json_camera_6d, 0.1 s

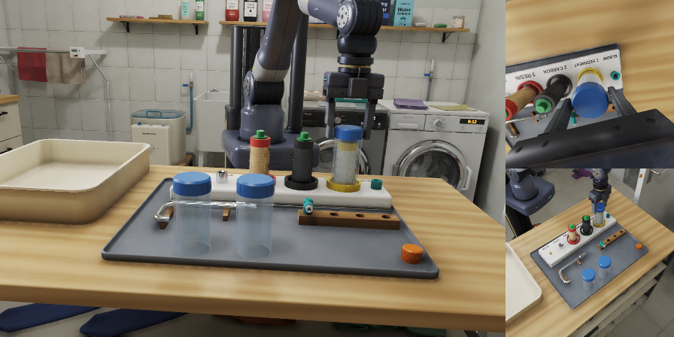R 196 -73 853, -3 96 28, 100 2 5, 67. Camera 318, 3 -96 -28
{"arm": {"position": [0.196, -0.073, 0.853], "rotation": [-0.045, -0.286, 0.957, 0.998, 0.020, 0.053], "gripper": 0.067}}

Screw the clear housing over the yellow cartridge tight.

{"arm": {"position": [0.196, -0.074, 0.853], "rotation": [-0.089, -0.287, 0.954, 0.995, 0.009, 0.095], "gripper": 0.067}}
